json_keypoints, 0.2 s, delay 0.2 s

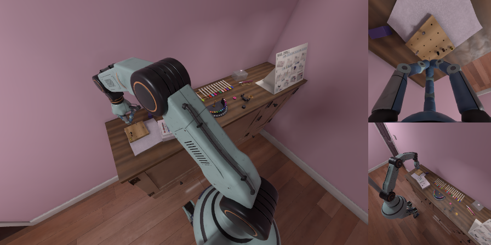R 571 207 111, 1 0 -100, -33 94 -1, 1, tips 0 -8 146, 7 4 146, -7 4 147. Base. Head -31 52. Camera 36 171 645, 53 -32 -78, -52 -85 0
{"arm": {"points": [569.6, 207.1, 231.4, 574.1, 197.0, 111.5, 567.2, 216.3, 111.4], "thumb": [0.0, -8.4, 146.0], "index": [7.3, 3.9, 146.5], "middle": [-7.0, 4.0, 146.6]}, "base": [0.0, 0.0, 0.000], "head": [-0.548, 0.899]}

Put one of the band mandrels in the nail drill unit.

{"arm": {"points": [518.8, 133.9, 267.9, 520.7, 124.2, 147.9, 518.3, 144.0, 147.9], "thumb": [0.0, -0.2, 142.0], "index": [-3.9, -2.5, 140.2], "middle": [4.3, -2.5, 140.3]}, "base": [-0.1, -0.1, 0.000]}
